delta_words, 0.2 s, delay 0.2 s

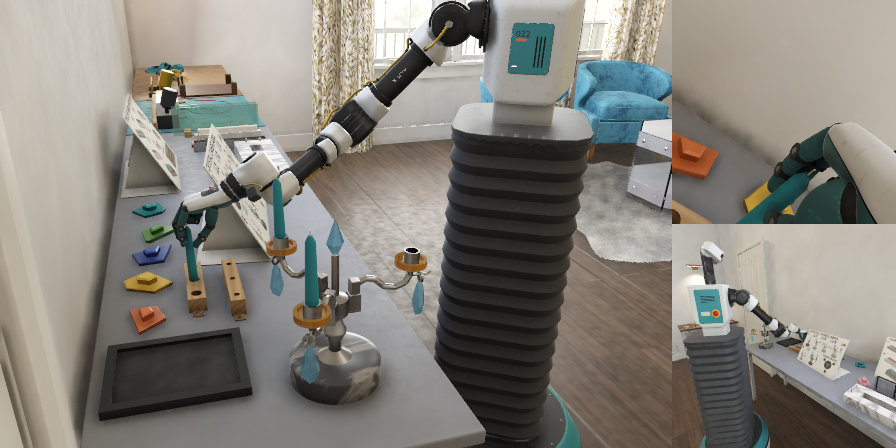R -327 565 1197, -33 94 -9, -90 -34 -26, 11, tips 15 34 124, 24 60 125, 6 59 126, -10 40 60, -21 39 55. Base. Camera 697, 0 40 92, 100 0 0

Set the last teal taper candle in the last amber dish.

R up 23 close 11t501514496i499494498m500494497r500501496l500501497 B500500500
